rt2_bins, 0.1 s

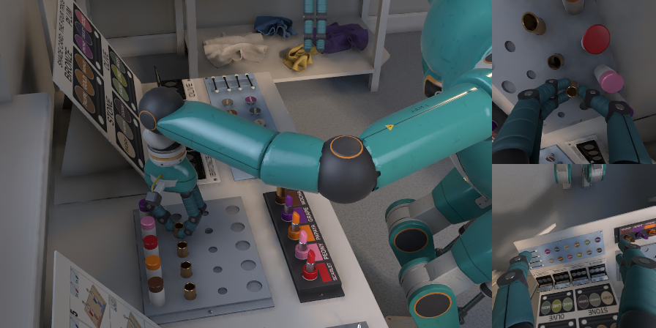R 385 -49 256, 0 0 -100, 0 100 0, 126, tips 0 -75 146, 12 74 147, -12 74 147. L 629 261 28, -4 1 -100, 94 -33 -4, 9, tips 0 13 145, 12 -13 147, -12 -13 147. Camera 518 1133 816, -1 -80 -60, -100 1 0

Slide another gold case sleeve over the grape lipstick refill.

0 128 128 128 128 128 128 0 128 128 128 128 128 128 128 128 128 128 128 130 128 128 128 255 128 127 129 128 129 128 128 129 128
